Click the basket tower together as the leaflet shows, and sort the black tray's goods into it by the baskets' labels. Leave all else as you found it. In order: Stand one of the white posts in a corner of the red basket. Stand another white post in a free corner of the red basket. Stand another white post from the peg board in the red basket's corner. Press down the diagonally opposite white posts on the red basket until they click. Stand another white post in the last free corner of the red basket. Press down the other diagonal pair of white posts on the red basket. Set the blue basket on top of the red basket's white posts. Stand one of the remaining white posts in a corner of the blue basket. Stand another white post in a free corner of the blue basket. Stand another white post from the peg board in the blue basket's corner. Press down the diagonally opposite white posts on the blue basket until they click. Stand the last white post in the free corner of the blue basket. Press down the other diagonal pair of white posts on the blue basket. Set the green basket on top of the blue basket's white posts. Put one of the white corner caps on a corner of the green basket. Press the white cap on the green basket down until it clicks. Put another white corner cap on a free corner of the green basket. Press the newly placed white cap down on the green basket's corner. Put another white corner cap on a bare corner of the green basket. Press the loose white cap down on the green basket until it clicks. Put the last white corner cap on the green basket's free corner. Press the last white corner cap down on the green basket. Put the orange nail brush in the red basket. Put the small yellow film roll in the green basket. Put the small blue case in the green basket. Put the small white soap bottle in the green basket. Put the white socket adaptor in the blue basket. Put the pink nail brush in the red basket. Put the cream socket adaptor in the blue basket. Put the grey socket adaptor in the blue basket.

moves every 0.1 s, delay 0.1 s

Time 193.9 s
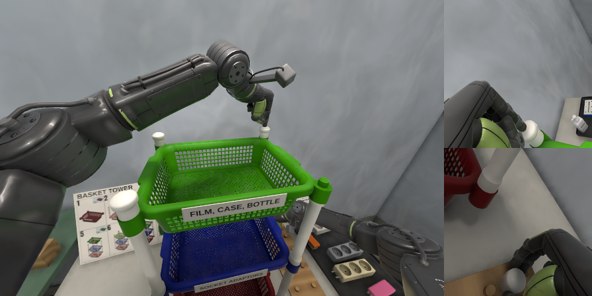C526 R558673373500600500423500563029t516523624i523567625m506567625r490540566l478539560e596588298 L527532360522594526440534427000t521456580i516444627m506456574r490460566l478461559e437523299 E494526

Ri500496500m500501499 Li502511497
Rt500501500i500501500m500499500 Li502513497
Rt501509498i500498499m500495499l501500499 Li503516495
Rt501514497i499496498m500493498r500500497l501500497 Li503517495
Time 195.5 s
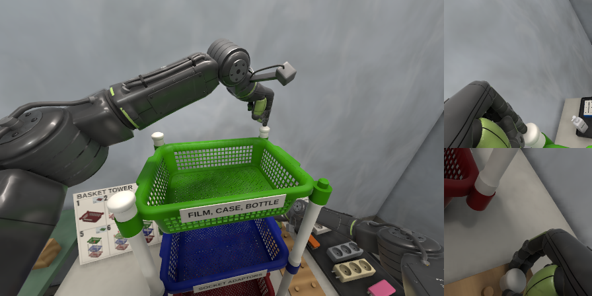C526 R557671373500600500423500563025t516525624i523564625m506565625r490541557l479540552e596586297 L528531360521594525440533427000t521456580i517451625m506456574r490460566l478461559e439522298 E494526

R499456490500496499500t501518495r500501499l500501499 L494474494i500501500
R498447483500496500500i499492498r500501499e521468490 L482475485500501500500i499495503
R497444477500496500500t501519495m500490496e522467486 L468482478500502500500i498492504
R497444475500495500500r500501499e521472482 L454492473500503500500i499494502
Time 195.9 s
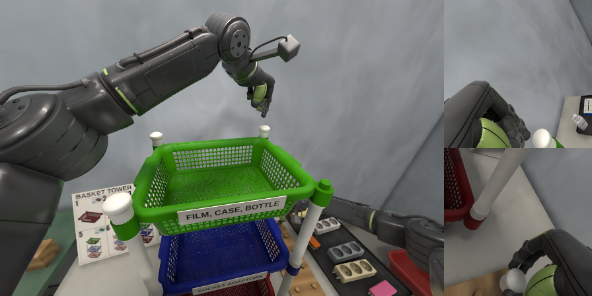C526 R556653369500600500420500560025t516525624i523564625m506565625r490542556l478542551e604574293 L525523358519595524439530427000t521456580i519459622m506456574r490460566l478461559e439517294 E494526

R498444474500495500500 L447500470500503499500i499496501
R499444472499495500500 L445504469500503500500i499498501
R501444472499496500500 L445504467499504500500i499498501e444510484
R503444472499496500500 L446502466499504500500e447511480
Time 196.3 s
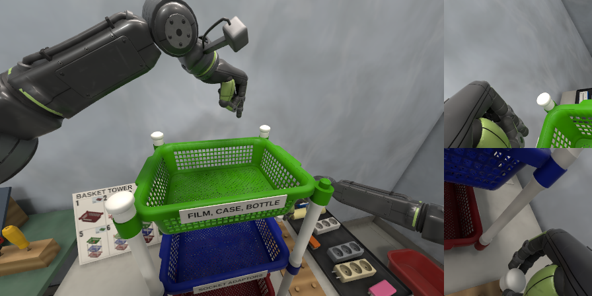C526 R556628358500600501416499554024t516525624i524564625m506565625r490543556l478542551e614563283 L504522346521595524436532430000t521456580i518454624m506456574r490460566l478461559e415519291 E494526

R503444472499495500500 L446500466499504500500i500499500e452513478
R502444472500495500500 L445499467499504501500
R503444473500495499500 L444499468499503501500
R503443474499495499500 L444498467499503500500i500498501
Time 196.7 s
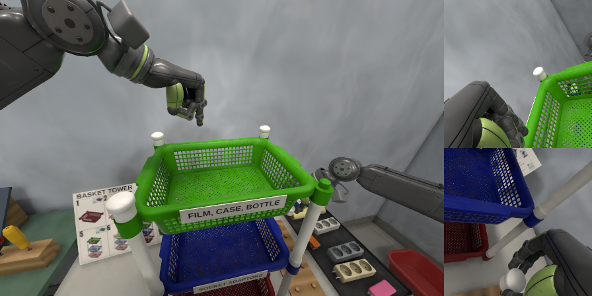C526 R557604347500600501413499549024t516525624i524564625m506565625r490543556l478542551e620557274 L480522332522595522432531434000t521456580i518454624m506456574r490460566l478461559e392525281 E494526

R503443474499496500500 L444497467499504500500i500498501
R502443473499495500500 L444498467499504500500e467518465
R501443473499495500500 L445498467499503500500e471517463
R500442473499495500500 L445497467500503500500e475518463
